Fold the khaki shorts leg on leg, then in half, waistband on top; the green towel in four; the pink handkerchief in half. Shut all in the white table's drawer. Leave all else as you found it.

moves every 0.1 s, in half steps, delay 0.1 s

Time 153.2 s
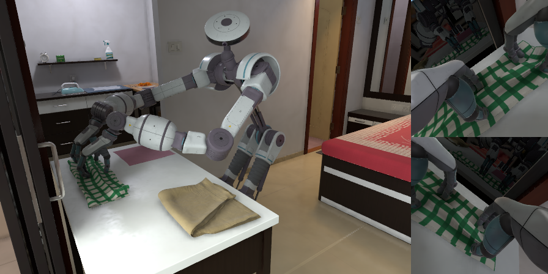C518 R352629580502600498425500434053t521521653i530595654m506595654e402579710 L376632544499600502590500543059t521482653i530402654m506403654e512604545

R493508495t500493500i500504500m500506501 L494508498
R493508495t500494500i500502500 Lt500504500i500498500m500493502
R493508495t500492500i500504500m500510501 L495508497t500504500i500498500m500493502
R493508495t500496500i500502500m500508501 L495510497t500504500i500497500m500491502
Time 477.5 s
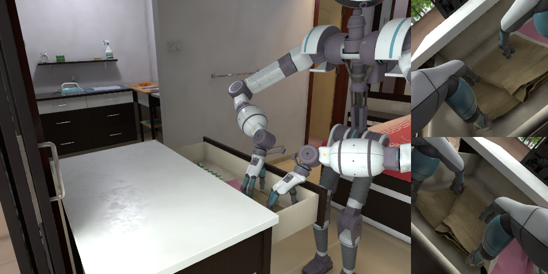C518 R554666554503600503433504426100t521497653i530618655m505618655e552569679 L578669517504600501592496538104t521504653i530380655m506380655e697588467

R500492500 L502494501t500504500i500496500m500496500
R500492500 L500492500501500498500t500501500i500499500m500498500
R500494500 L500492500t500503500i500497500m500496500
R499492502 L500490500
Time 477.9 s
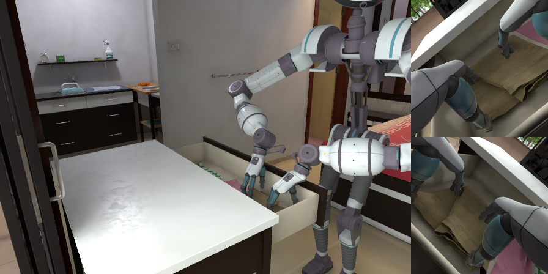C518 R554665554503600503433504426100t521497653i530618655m505618655e552569680 L578668518505600502592495538112t521508653i530376655m506377655e697587466

R499488502 L500488500
R499484502 L498484499
R499480502 L500480500
R498476503 L500476500
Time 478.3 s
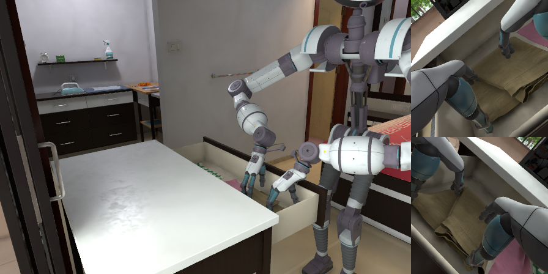C518 R554663555503600503433504426100t521497653i530618655m505618655e551568680 L578665518505600502592495538115t521510653i530374655m506374655e697587466

R498472503e489480505 L500472500
R498468503 L499470502499500502500
R497466505 L499468502e495486489
R497464505 L499464502
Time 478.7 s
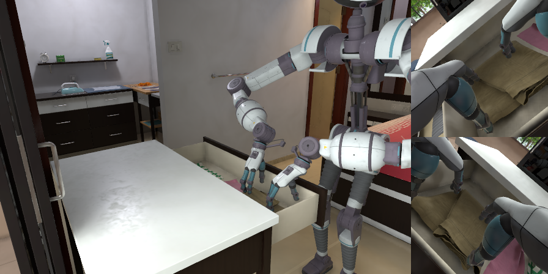C518 R553658555503600502433504426100t521497653i530618655m505618655e550565682 L578660518504600502592495538115t521510653i530374655m506374655e697585464

R494466505 L498466499
R499472504 L499472502
R498480503 L499480502
R499486502 L498486499
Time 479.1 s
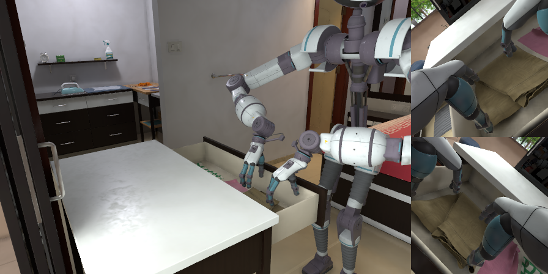C518 R553651556503600502433504426100t521497653i530618655m505618655e549561684 L578654518504600502592496538115t521510653i530374655m506374655e696583462

L500494500
R500498500
hold
hold
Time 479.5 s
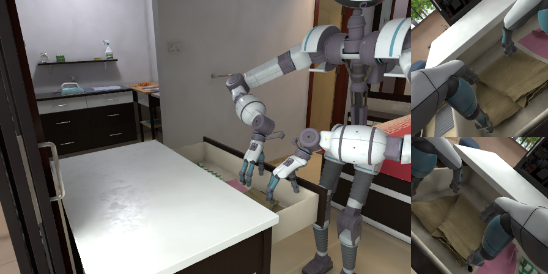C518 R552649557503600503433504426100t521497653i530618655m505618655e549561684 L577652518504600502592496538115t521510653i530374655m506374655e696582462

R500498500 L500498500
R500496500m500499500 L500496500
R499492502t500502500i500499500 L500490500499500502500
R499488502t500507501i500496501m501498500 L500486500
R498484503499500502500t500501500i500499500m500499500 L500480500
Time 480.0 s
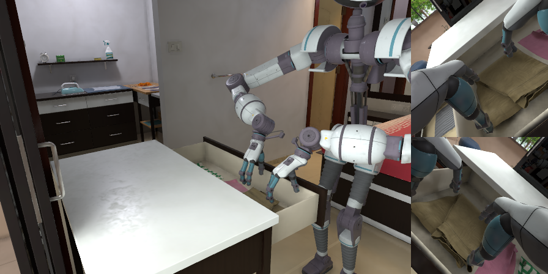C518 R552648557503600503433504426098t521498654i530617655m505618655e548560684 L577650518503600501592497538115t521510653i530374655m506374655e696582462

R498480503t500505501i500497501m500498500 L501478498499500502500
R497476508498500503500t500497499i500502499m500499500 L501472498
R497472508t500501500i499500500 L503468499499500502500
R496470509496502502500t500511501i500493501m500496500e499482516 L503462499e499482487
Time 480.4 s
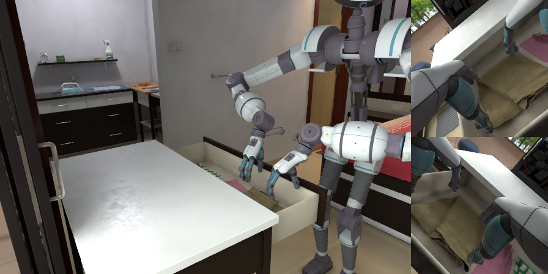C518 R552644558501600501433502426094t521501654i530615655m506616655e548559686 L577645518502600501592498538115t521510653i530374655m506374655e696581461

R494468513496502502500t500500499i500499500m500497500 L504462498499500502500
R493464517497502505500t500501499i500498499m500497500 L502458497499500504500
R492464519497500505500t500498499m500497500 L504458498499500504500
R490464522495500504500i500498500 L505456496498500503500
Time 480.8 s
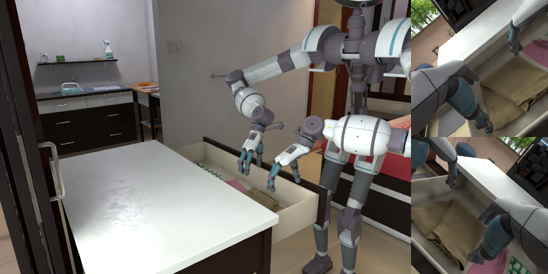C518 R550637560499600499432498427088t521504653i530613655m506613655e549555691 L578637517500600500592500538115t521510653i530374655m506374655e697578459

R487466525495502504500t500507500i500497500m500497499 L506458495498500503500
R488472528495502504500t500501500i500498500m500499500 L509464494498500503500
R490478529495502507500t500503500i500496500m500496500 L510468492499502504500
R489484536494502508500t500502500i500499500m500499500 L515472489498502506500e522480486
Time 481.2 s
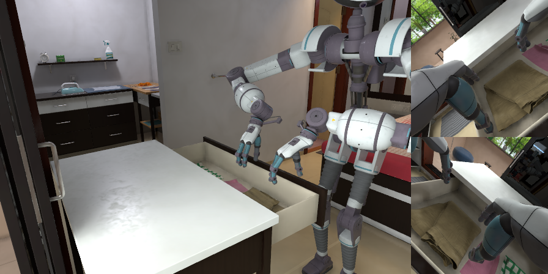C518 R548630565496600495431494428082t521508653i530610655m506610654e550551698 L579629516497600499592503538115t521510653i530374655m506374655e698575457

R491486542490504510500t500512500i500493500m500496500 L524474483497500508500e533478484
R491490552487504513500t500501500i500498500m500498500 L536478476496500509500e549474482
R495490560487504513500t500502500i500495500m500495500 L545480470496500509500
R494490569488504514500t500500499i500499500m500499500 L552480463496500509500
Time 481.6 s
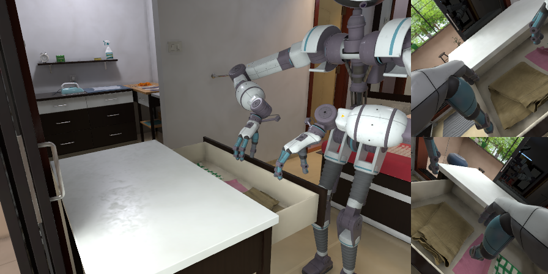C518 R545628574488599488431483430072t521513653i530605655m506606654e555548708 L585624512491600496592509537115t521510653i530374655m506374655e705571454

R496492573488506514500t500510500i500494500m500498500e542464570 L558480458497500508500
R496494577488506514500t500499500i500499500m500499500 L564486457497500508500
R497494578488504514500t500501500i500496500m500495500 L565488455497500508500
R499496582488504514500t500501500i500496500m500495500 L563492458497500508500
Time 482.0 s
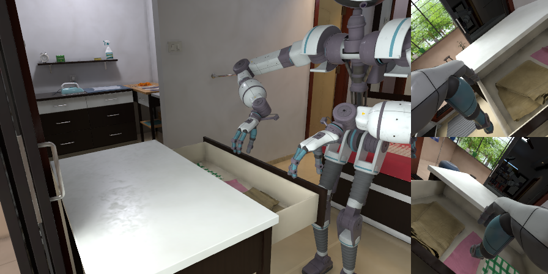C518 R544625588478596480430471434066t521516653i530601655m506604654e563541722 L596620504485599494592516537115t521510653i530374655m506374655e722563451

R502496582488504514500t500504500i500495500m500495500 L560494459496498509500e582442491
R502498579488506514500t500504500i500495500m500495500 L560500459496498509500
R501500576488506514500t500503500i500497500m500498500 L561504457496500509500
R505502571488504514500t501514498i500491499m500495499 L564510457497500508500
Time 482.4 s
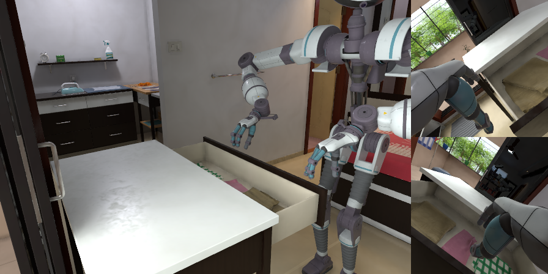C518 R543624604469591473432459440057t521519653i530596655m506597654e573531735 L609619496479597491590523537115t521510653i530374655m506374655e739552449

R505500567489504512500t500501500i500498500m500498500 L568512454496500509500
R509504562489506512500t500502500i500497500m500495500 L572516452496500509500
R510506560492506512500t499500501i500498501m500496501 L574518452496500509500
R517512560492506512500i500497500m500495500 L572518452496498509500
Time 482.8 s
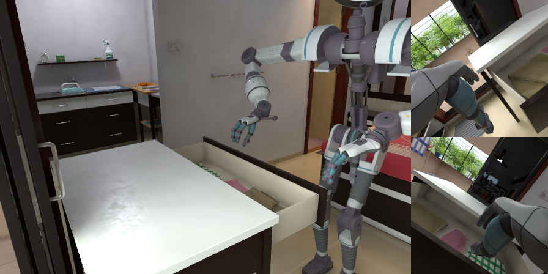C518 R544624617460586467434448445048t522524653i529592655m506594654e579524741 L623622487473596489589530536115t521510653i530374655m506374655e755539451

R517512560492506512500t500505500i500496500m500499500 L568518454496498509500
R521518561492506512500t501516497i500489498m500494499 L560518459496500509500
R520518560493506510500t500502500i500496500m500497500 L553518466496500509500
R520524560493506510500t500501500m500495500 L543514473496500509500
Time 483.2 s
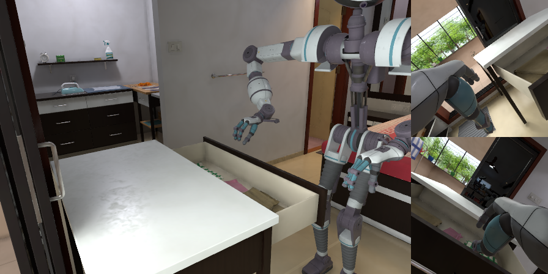C518 R548626629452580464437440451032t522534652i529584654m506589654e582520744 L636625478466593486586537535115t521510653i530374655m506374655e766525453

R519524554492506512500t500500501i500499500m500499500 L531512480497500508500
R519526550492506512500t500498500i500499500 L518506488498500506500
R517526543493506510500t500502500i500497500m500497500 L506504495499500504500
R512528535493506510500t500502500m500496500
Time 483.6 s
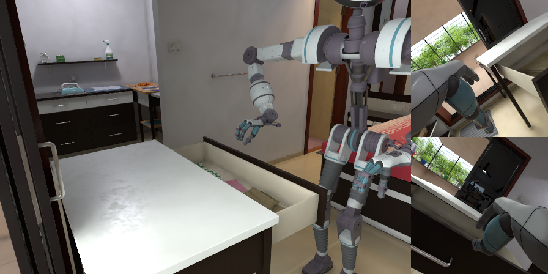C518 R551631640445574461440433457032t522532653i529583654m506586654e583521745 L641627475461591484584542534115t521510653i530374655m506374655e768519454

R506530526492504512500i500497500m500496500
R502532518493504510500t500503500i500497500m500495500
R498536513495504511500t500503500i500496500m500496500
R497542508496502509500t500503500m500496500
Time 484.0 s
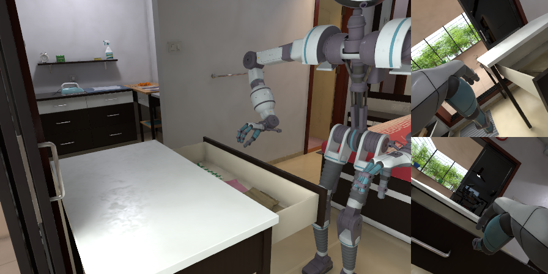C518 R552636645439568459443426463024t522535653i529579654m506581654e582528743 L641627475461591484584542534115t521510653i530374655m506374655e768519454

R497548505496500509500t500503500i500496500m500495500e486552478
R494552505494500508500t499503500e487554477
R493552503494500508500t499503500i500496500m500495500
R497554505494502508500t500503500
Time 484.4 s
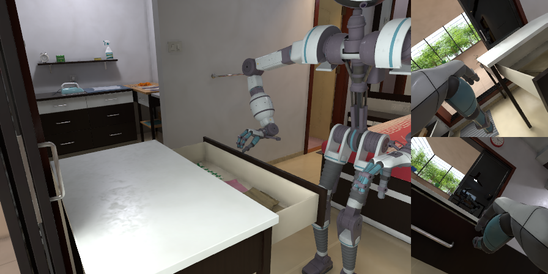C518 R551646646435562456449421466016t522539653i529575655m506575654e580538739 L641627475461591484584542534115t521510653i530374655m506374655e768519454

R498550503496502509500t500503500i500496500m500496500
R497544501497500508500t500503500
R495536497495500507500t500503500i500497500m500497500
R493530495497502505500t500504500
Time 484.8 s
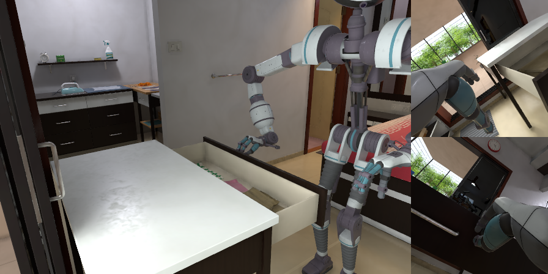C518 R550655647431556454453417468009t522542653i529571655m506571654e580550735 L641627475461591484584542534115t521510653i530374655m506374655e768519454

R492526494498502503500i501497500m500497500
R489520495499500504500t500504500i501495500m500495500
R490518493t500504500i500495500
R490514493499500502500i500496500m500496500
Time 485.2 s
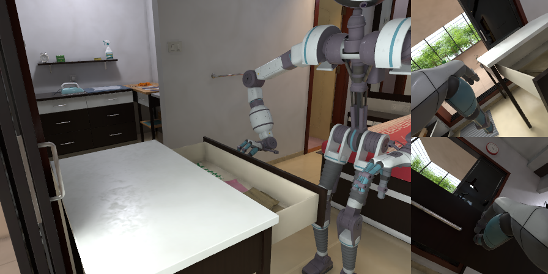C518 R548660645429553453456415470001t522546653i530567655m506567654e580556732 L641627475461591484584542534115t521510653i530374655m506374655e768519454

R489512495t500504500
R493508495499500502500t500504500
R495506497t500507498i499494498m500498499
R497504498t502517494i499487495m500494497
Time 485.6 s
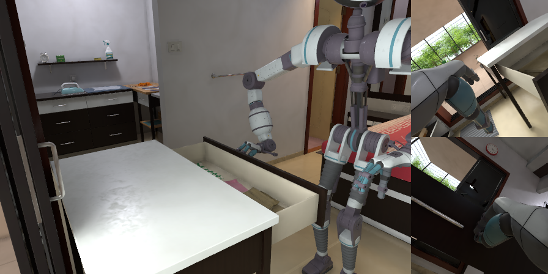C518 R546662644429552453457415471000t522550653i530566655m506564654e580559730 L641627475461591484584542534115t521510653i530374655m506374655e768519454

Rt502520492i499484494m500493497
R498502499t502512495i500490496m500497498
Rt501504498i500496498m500501500
Rt500499500i500499499m500502501
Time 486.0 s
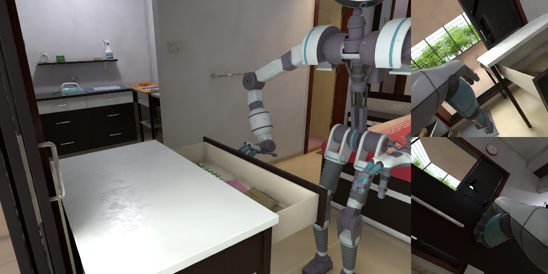C518 R546663644429552453457415471000t521552652i530564655m506561653e580560730 L641627475461591484584542534115t521510653i530374655m506374655e768519454

hold
hold
R492500497499502502500t500501499
R486500493
R484500489
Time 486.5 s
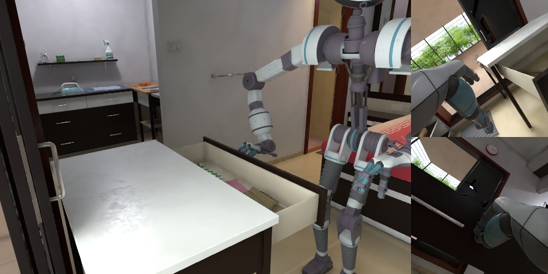C518 R545663644429552453457414471000t521550653i530565654m506563654e580560730 L641627475461591484584542534115t521510653i530374655m506374655e768519454

R482500488
R482500488
R481500489
R479500488e490500490
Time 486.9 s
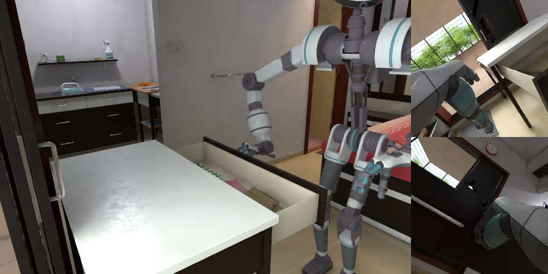C518 R542663641428551453457414472000t521549652i530563654m506563654e579561729 L641627475461591484584542534115t521510653i530374655m506374655e768519454

R471500482
R460502477 L498500499
R452504472
R446504470i500503501
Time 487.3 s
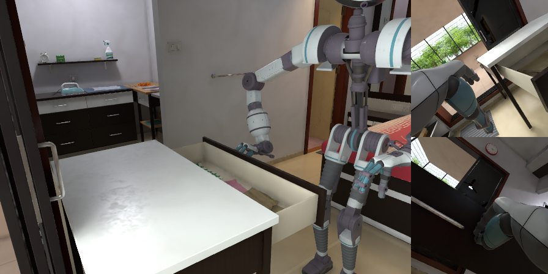C518 R540662640428551453457414472000t520547652i530560653m506559652e578561728 L642627475461591484584542534115t521510653i530374655m506374655e768519454

R441504466
R436504463t501503499
R432502461
R429502458i501503501
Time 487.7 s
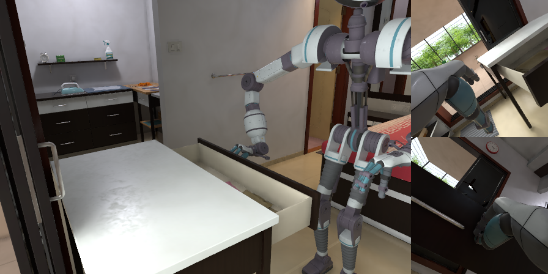C518 R531662635428551453458414472000t520547652i530561653m506559652e576562725 L642627475461591484584542534115t521510653i530374655m506374655e768519454

R427502457e477510474
R427504457i501504502e476510471
R429502458
R430502457
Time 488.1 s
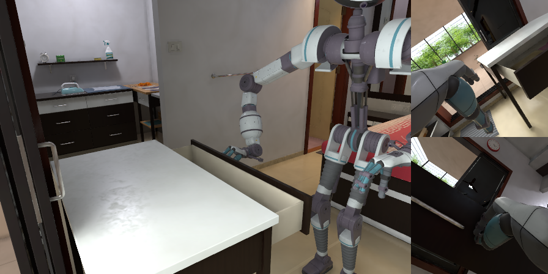C518 R520662628428551453458414472000t520547652i530561653m506559652e573563721 L642627475461591484584542534115t521510653i530374655m506374655e768519454

R430502457t500503499
R430502457
R430502457t500502499
R430502457e478512465
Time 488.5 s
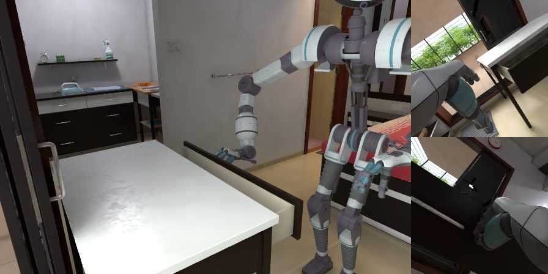C518 R509662621428551453457414472000t520547652i530560653m506559652e571566717 L642627475461591484584542534115t521510653i530374655m506374655e768519454

R430502457e477512463
R429502456i501505502e477512463
R429502456
R430502457i501506502
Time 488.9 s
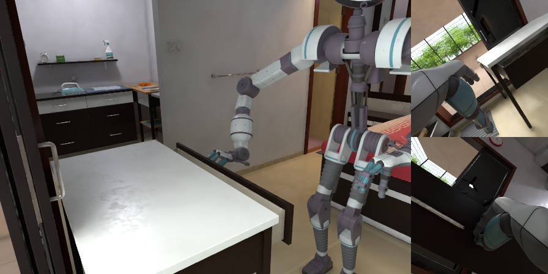C518 R498662614428551453457414472000t520546652i530559653m506558652e567568711 L642627475461591484584542534115t521510653i530374655m506374655e768519454

R432502458
R435502460
R440502464
R448502467
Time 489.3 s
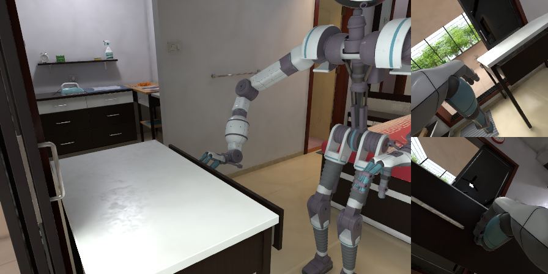C518 R487662607428551453457414472000t520546652i531560653m506559652e565570705 L642627475461591484584542534115t521510653i530374655m506374655e768519454

R453502470
R456502472e483504469
R459502474498498499500
R463502477
